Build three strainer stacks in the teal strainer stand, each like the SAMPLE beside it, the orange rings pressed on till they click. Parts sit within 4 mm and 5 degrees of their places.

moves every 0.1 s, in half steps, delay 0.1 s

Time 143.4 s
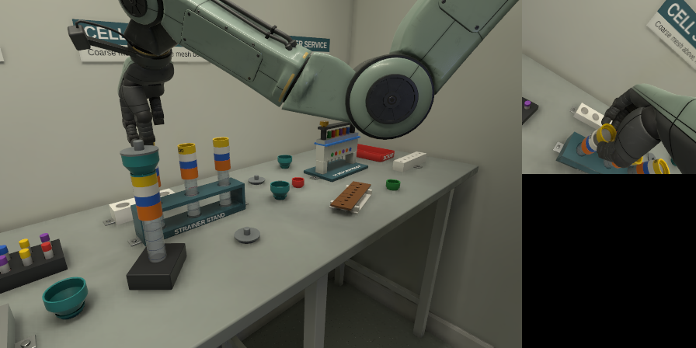C519 R442531387500600500447500585028t519532648i531579650m508580649r487552568e539509348

R500512500
R500514500
R498512499
R500512500
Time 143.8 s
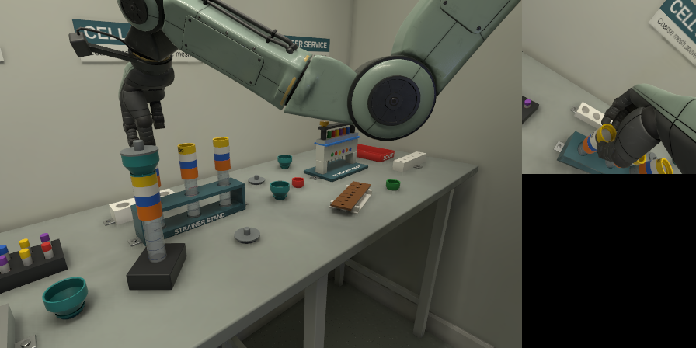C519 R442534387500600500447500585028t519532648i531579650m508580649r487552568e540510348

R500510500
R500506500
hold
hold
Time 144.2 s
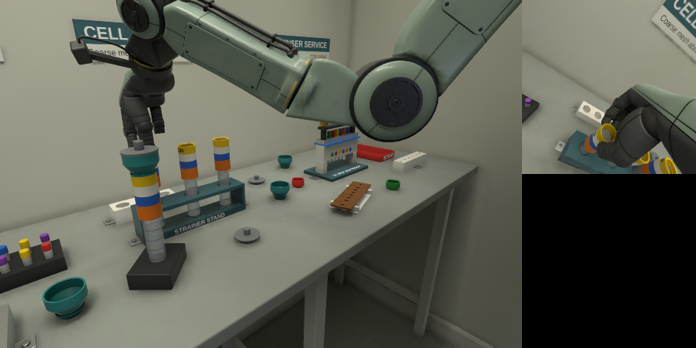C519 R442536387500600500447500585028t519532648i531579650m508580649r487552568e541510348

Rt501506499i500496499m500497499
R502500501t501500500i500499500m500499500
R502498501t500499500i500501500m500501500
R500498500
R500494500t499500500i500502500m500502500
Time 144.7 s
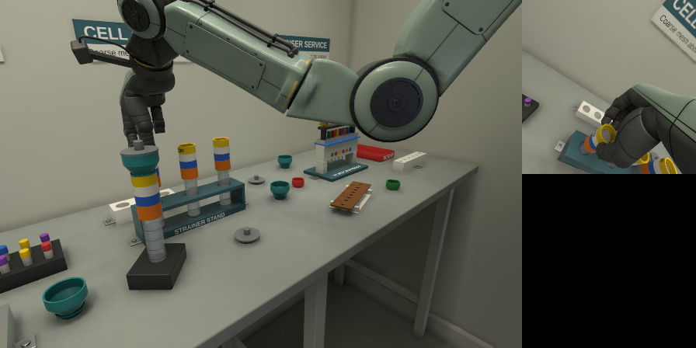C519 R442535387500600500447500585031t519529648i531580650m508581650r487552568e541510348

R500488500t500499500
R500478500t500495500i500506500m500505500r500500501
R497468498500498500500t500492500i500509500m500508500r500498505
R480466484500490500500t500489500i500512500m500511500r500497508
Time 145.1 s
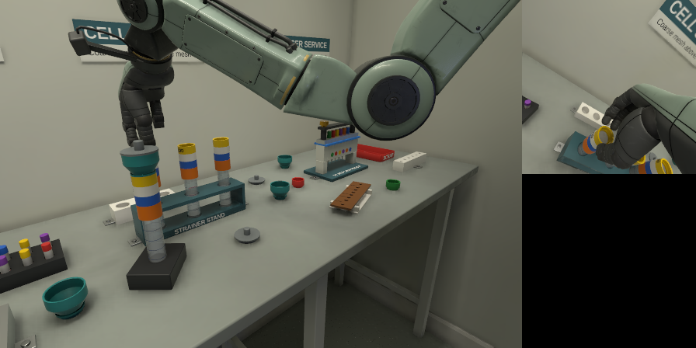C519 R442532387500600500447500585038t519527648i531584650m508584650r487552568e540510348

R460476466498482499500t501488500i500512500m500512500r500497508
R450498448498474499500t501489500i500511500m500511500r500499506
R447518435500468500500r500499504
R453530427502466501500r500500503
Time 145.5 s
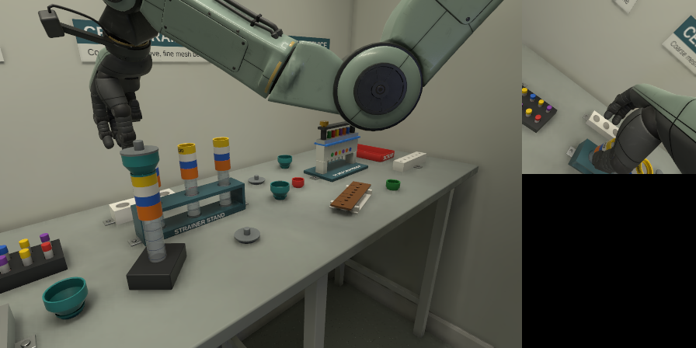C519 R433529378501600500434501575065t519514648i531598650m508598650r487549577e535506347

R462536422499468502500
R473540418499470502500
R480544415499474502500
R488548414499480502500
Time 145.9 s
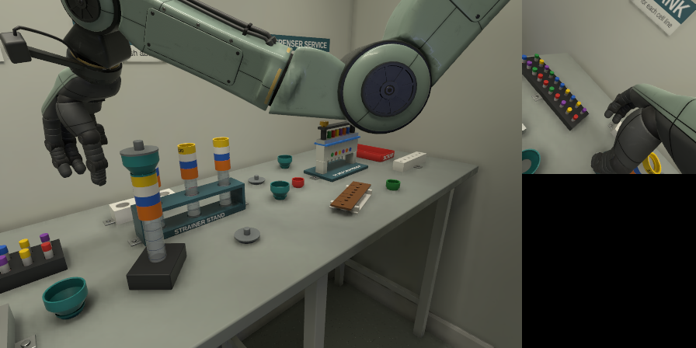C519 R425539358501600500417500555069t520511648i531600650m508600650r487549580e535506341

R496550415499486502500
R506554418499492502500
R513558426
R515568443
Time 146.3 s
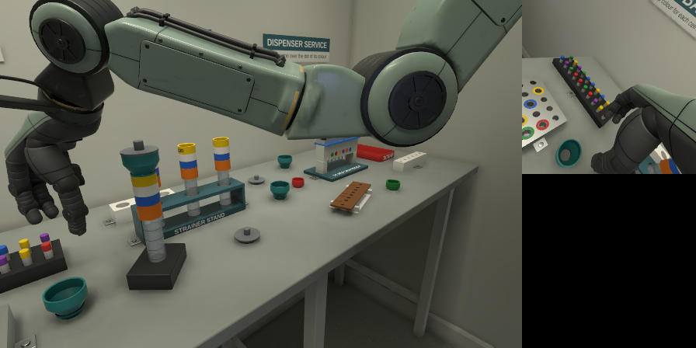C519 R425549342500600500413500549069t520511648i531600650m508600650r487549580e537508336

R515572458500502500500
R510560477500504500500
R506544492
R503522500
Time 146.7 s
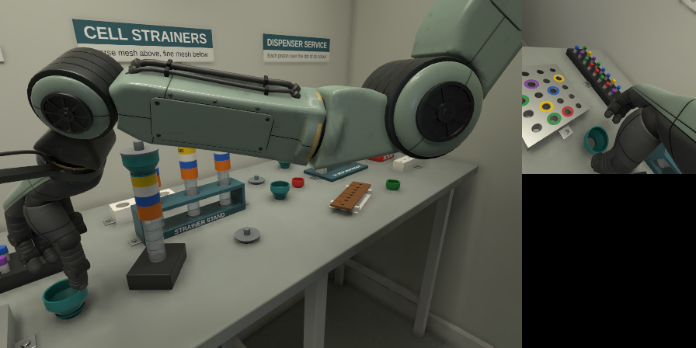C519 R428563334500600500414500551069t520511648i531600650m508600650r487549580e541511332

hold
R500498500
hold
R500502500t500504500i500499500m500498500
R498514499t500507500i500495500m500495500
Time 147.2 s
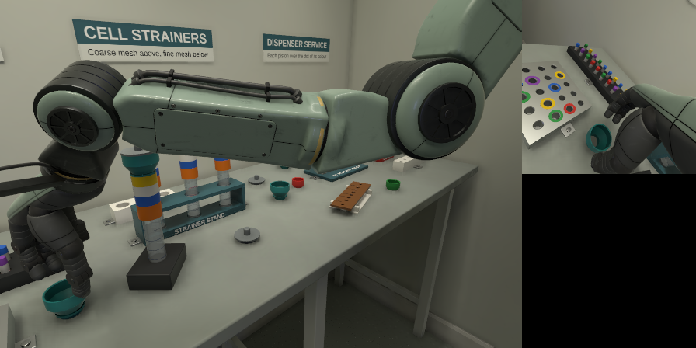C519 R428565334500600500414500551069t520511648i531600650m508600650r487549580e542511332

R497524500t500510500i500492500m500492500
R497526500t500511500i500489500m500490500
R500524500t500510500i500489500m500489500
R501514498t500502500i500498500m500499500
